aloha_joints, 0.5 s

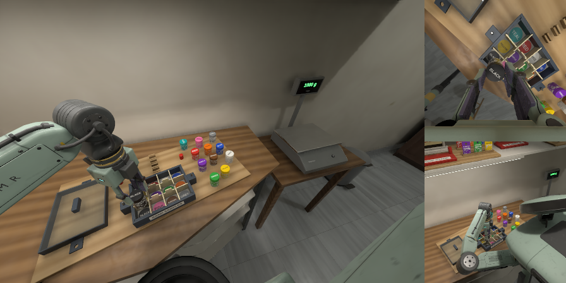R joints -82 105 64 130 -119 -100 79, 536 70 971, 0 -1 -100, 74 -67 0, 37. Torso joints 615. Base. Camera 232 -37 1354, 69 -34 -64, -44 -90 0
[-1.433, 1.825, 1.109, 2.268, -2.076, -1.738, 1.370, 0.31, 0.615, 0.000, 0.000, 0.000]

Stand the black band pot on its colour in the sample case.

[-1.452, 1.814, 1.120, 2.277, -2.057, -1.738, 1.387, 0.28, 0.615, 0.000, 0.000, 0.000]
